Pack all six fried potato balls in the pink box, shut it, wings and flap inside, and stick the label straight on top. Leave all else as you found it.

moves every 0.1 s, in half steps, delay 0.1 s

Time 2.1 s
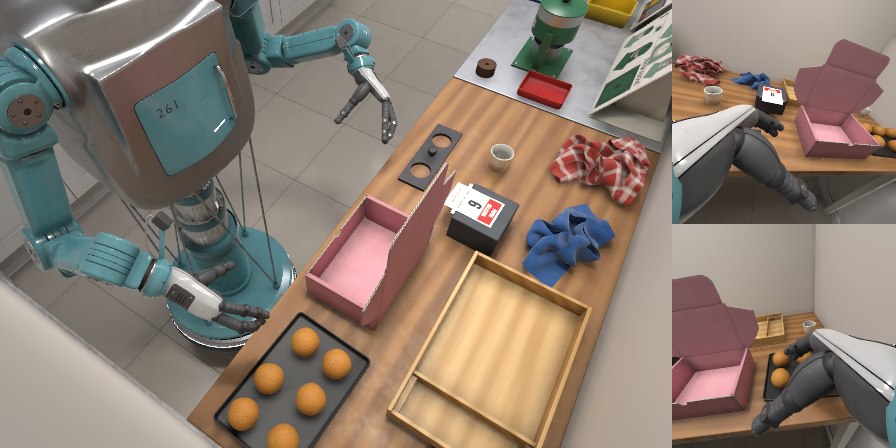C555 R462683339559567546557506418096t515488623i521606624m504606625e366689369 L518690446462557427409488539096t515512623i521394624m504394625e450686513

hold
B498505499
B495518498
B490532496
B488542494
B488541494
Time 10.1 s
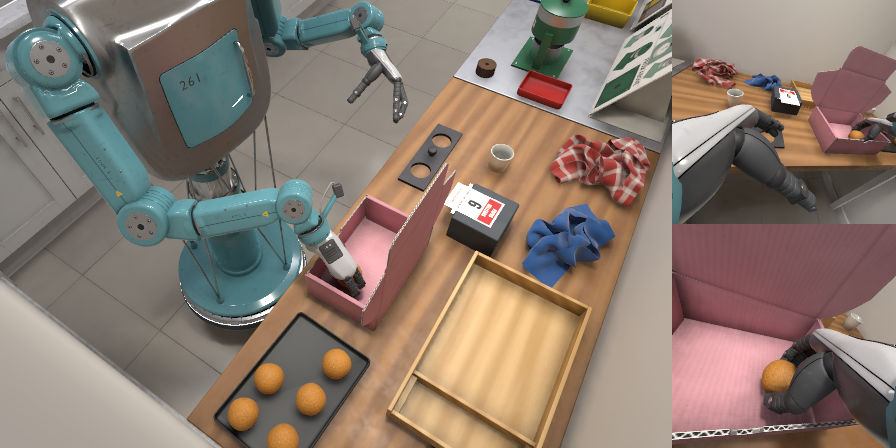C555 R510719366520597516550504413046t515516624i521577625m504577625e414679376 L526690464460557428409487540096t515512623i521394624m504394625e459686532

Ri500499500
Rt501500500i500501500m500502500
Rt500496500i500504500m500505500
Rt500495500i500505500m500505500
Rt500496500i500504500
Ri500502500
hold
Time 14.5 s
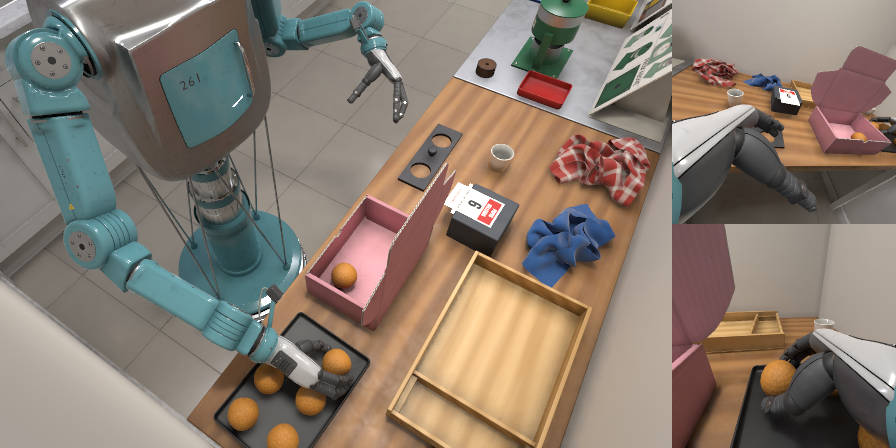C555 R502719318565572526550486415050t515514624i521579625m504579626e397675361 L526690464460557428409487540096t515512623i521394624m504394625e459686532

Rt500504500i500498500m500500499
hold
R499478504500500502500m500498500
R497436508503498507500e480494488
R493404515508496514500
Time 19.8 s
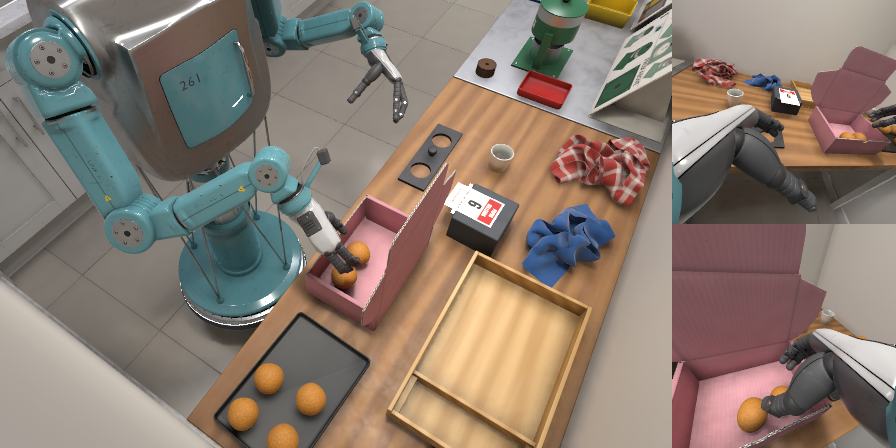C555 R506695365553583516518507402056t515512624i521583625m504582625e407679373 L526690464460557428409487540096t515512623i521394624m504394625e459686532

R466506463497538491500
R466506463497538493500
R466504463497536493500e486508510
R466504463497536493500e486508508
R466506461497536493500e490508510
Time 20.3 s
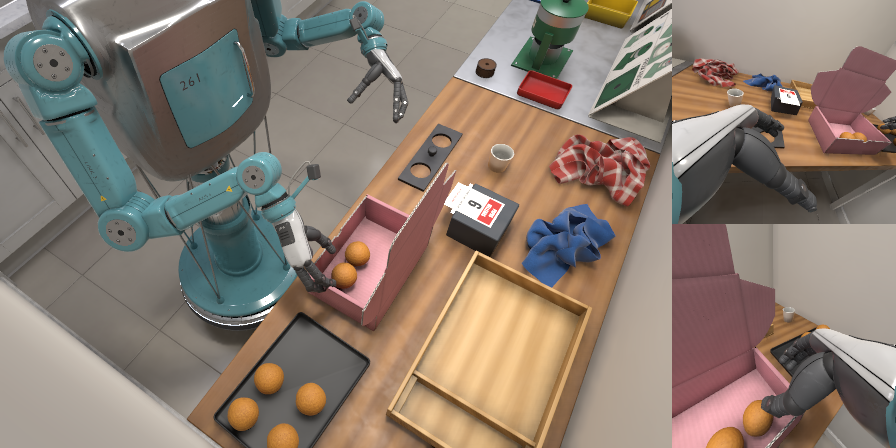C555 R497695356560580497488505401056t515512624i521583625m504582625e403683376 L526690464460557428409487540096t515512623i521394624m504394625e459686532

R466506463497536491500e494508513
R466506463497536491500
R466506463499536494500
R466506461499538494500
R468506464497538493500
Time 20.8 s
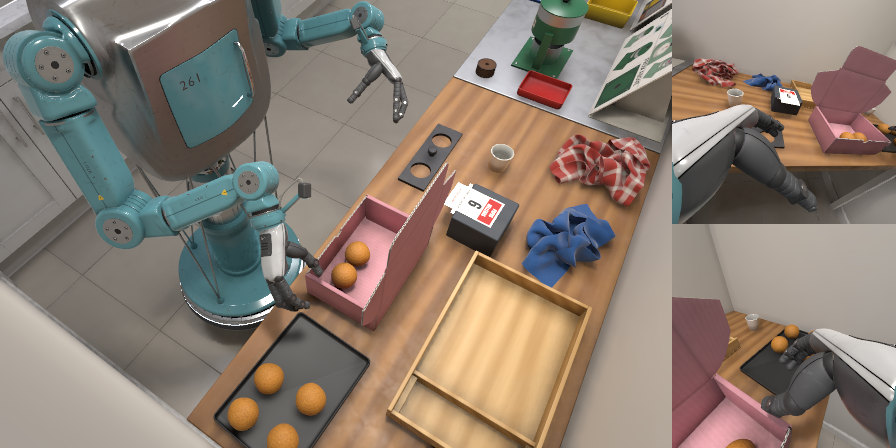C555 R488697345561575476457506410056t515512624i521583625m504582625e401685380 L526690464460557428409487540096t515512623i521394624m504394625e459686532

R468506464497536493500
R468506464497536493500e506500503
R468506462497536491500
R468504462497536491500
R468506464497536493500
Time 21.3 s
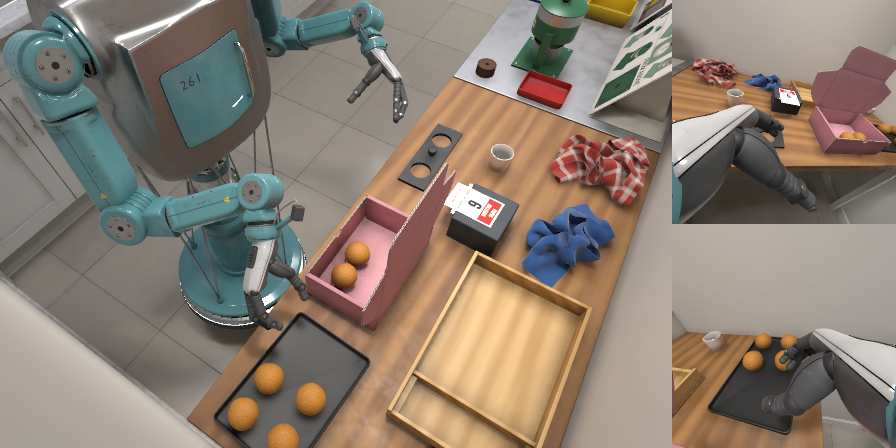C555 R479698334555570455430508429056t515512624i521583625m504582625e403685381 L526690464460557428409487540096t515512623i521394624m504394625e459686532

R468508462497538493500
R470512462497538491500
R470522462497536491500
R468532462497536491500
R473532467499530494500e511496498
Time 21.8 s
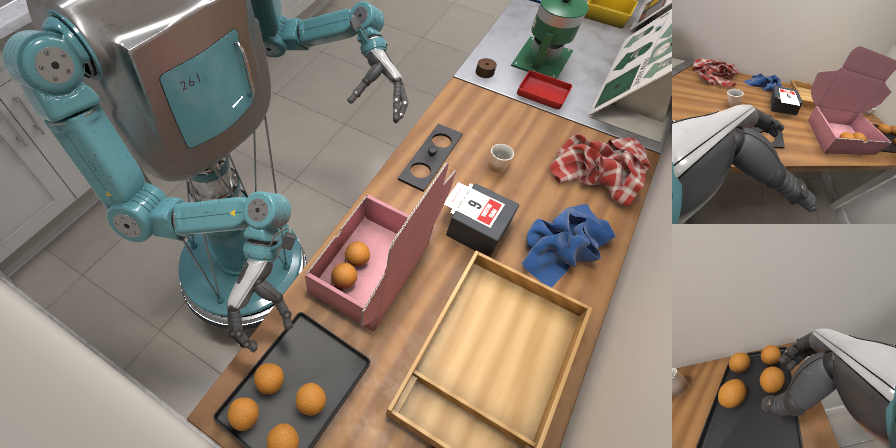C555 R470702324541566437411513456056t515512624i521583625m504582625e406685383 L526690464460557428409487540096t515512623i521394624m504394625e459686532

R483524481501520496500e507496495
R492514490500510498500
hold
hold
R500500500
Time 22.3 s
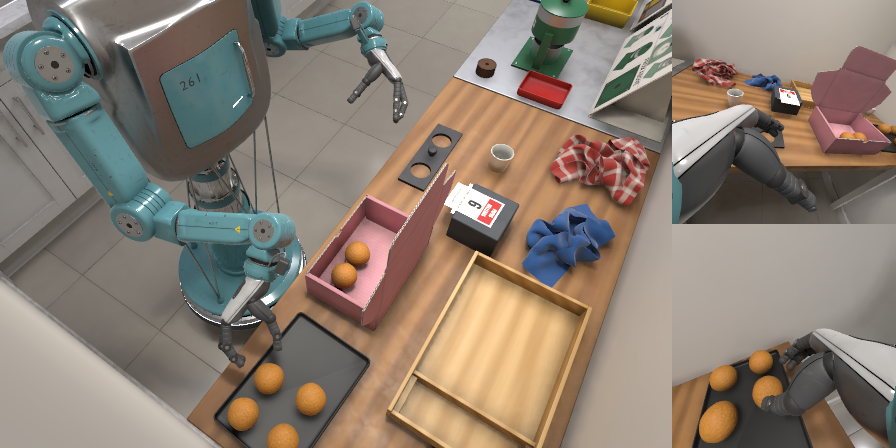C555 R467706320535565432407516467056t515512624i521583625m504582625e407684383 L526690464460557428409487540096t515512623i521394624m504394625e459686532

hold
R504514491t500495500i500504500m500504500
R510540477
R516554468
R515550470
R512534478498498498500m500501500
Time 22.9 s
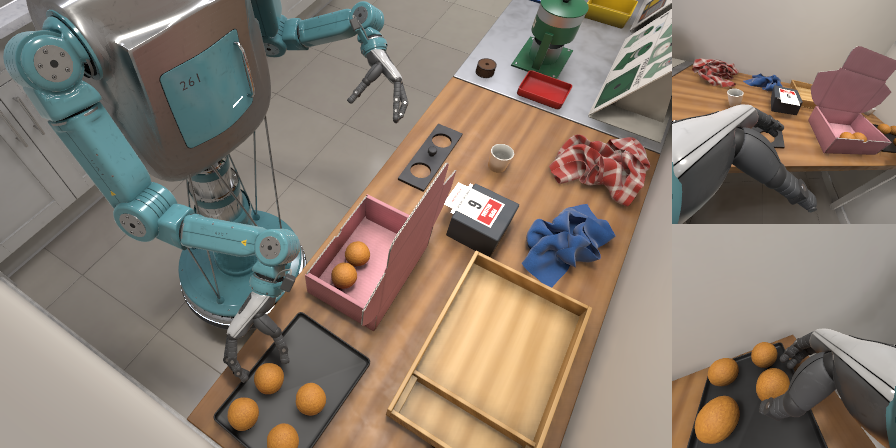C555 R469716314534565432407515467064t515507624i521587625m504586625e411683382 L526690464460557428409487540096t515512623i521394624m504394625e459686532

R508520487
R503510492500500500500
hold
hold
Rt500503500i500496500m500497500
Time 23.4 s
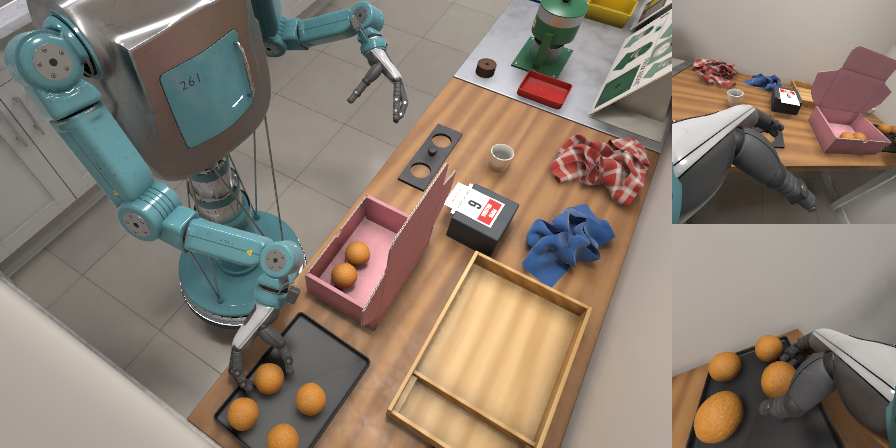C555 R470718312535564432407515467065t515507624i521586625m504586625e412682381 L526690464460557428409487540096t515512623i521394624m504394625e459686532

Rt500509500i500491500m500492500
Rt500512500i500487500m500488500
Rt500512500i500489500m500488500
Rt500509500i500495500m500495500
Rt500498500i500495500m500495500
Rt500502499i500497499m500498499
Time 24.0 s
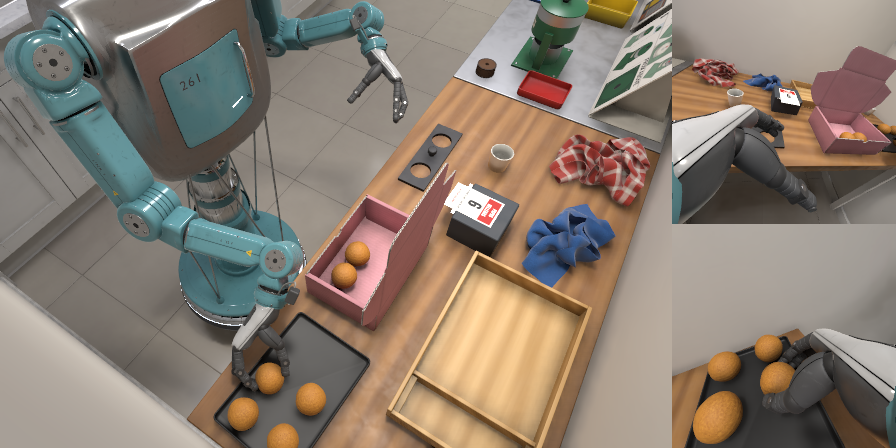C555 R470719312535564432407516467046t515515625i521575625m504576626e412682381 L526690464460557428409487540096t515512623i521394624m504394625e459686532

Rt500504499m500497499
R502492502500498500500
R506456509500494502500
R511420516502486502500e488500490
R521420528503476505500e484502489
